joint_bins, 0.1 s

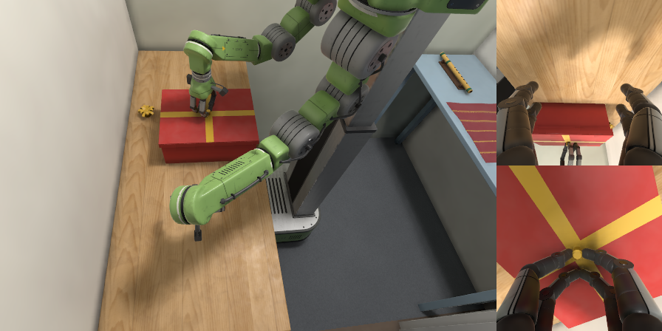R joints -28 -26 69 67 123 144 91, 406 -25 142, 0 0 -100, 49 87 0, 10, tips 18 -15 145, 18 11 145, -18 5 146, -18 -5 145. L joints 35 -15 76 36 145 144 -86, 433 336 130, 0 -43 -90, 100 0 0, 125, tips 18 71 147, 18 -70 147, -18 -70 147, -18 70 147. Torso joints 782. Base. Camera 399 689 894, -14 -52 -84, -99 11 10

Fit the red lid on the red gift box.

128 128 127 129 129 127 129 0 128 128 128 128 128 128 128 128 128 128 128 128 128 128 128 128 128 128 128 251 128 128 128 128 128 128 128 128 128 128 128 128 128 128 128 128
